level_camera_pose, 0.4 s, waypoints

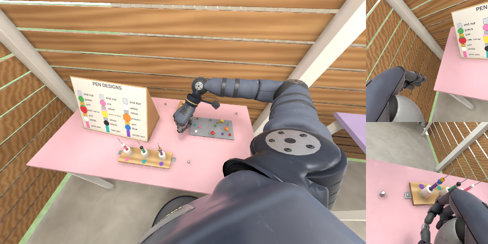R 9 503 348, 1 100 0, -71 0 -70, 2, tips 18 33 107, 19 57 109, 7 44 67, -10 41 59, -21 41 54. L -514 183 53, 0 100 0, 56 0 -83, 96, tips 15 12 123, 21 -106 124, 4 -106 125, -13 -107 122, -28 -104 102. Base. Head -34 52. Camera 625, 0 79 62, 100 0 0
R502626337501600500429500430002t500500500i500500500m500500500r500500500l500500500 L372546263500600500556500417096t500500500i500500500m500500500r500500500l500500500 B500500500 E500500

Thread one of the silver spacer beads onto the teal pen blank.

R480616331500600500424500435000t500502498i501496498l501500501 L371546263
